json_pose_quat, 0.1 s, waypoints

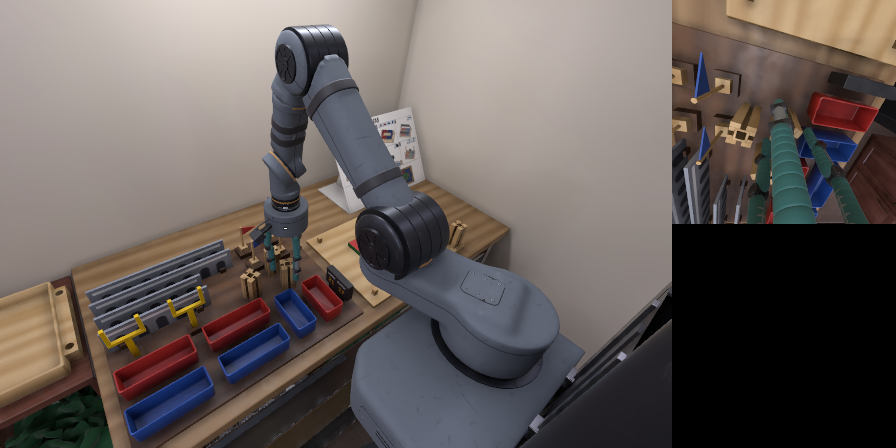R 524 50 78, -1 0 -100, -56 -83 0, 64. Base. Camera -5 356 719, 59 -51 -63, -61 -79 6
{"arm": {"position": [0.524, 0.050, 0.078], "rotation": [0.000, -0.956, 0.293, 0.005], "gripper": 0.064}, "base": [0.000, 0.000, 0.000]}

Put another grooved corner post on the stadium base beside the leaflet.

{"arm": {"position": [0.524, 0.050, 0.075], "rotation": [0.001, -0.956, 0.293, 0.003]}}
